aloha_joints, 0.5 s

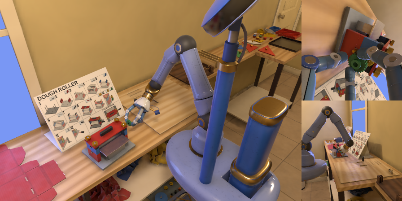R joints 10 32 8 122 60 64 -136, 404 186 80, -16 83 -53, 14 55 82, 24, tips 0 -16 143, 20 7 145, -21 8 145. Torso joints 517. Base. Camera -398 738 909, 62 -53 -58, -65 -76 -1
[0.182, 0.551, 0.145, 2.127, 1.040, 1.122, -2.370, 0.17, 0.000, -0.016, 0.143, 0.020, 0.007, 0.145, -0.021, 0.008, 0.145, 0.517, 0.000, 0.000, 0.000]

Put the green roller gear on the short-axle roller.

[0.185, 0.580, 0.149, 2.135, 1.064, 1.094, -2.400, 0.07, 0.000, -0.016, 0.143, 0.010, 0.006, 0.141, -0.012, 0.006, 0.142, 0.517, 0.000, 0.000, 0.000]
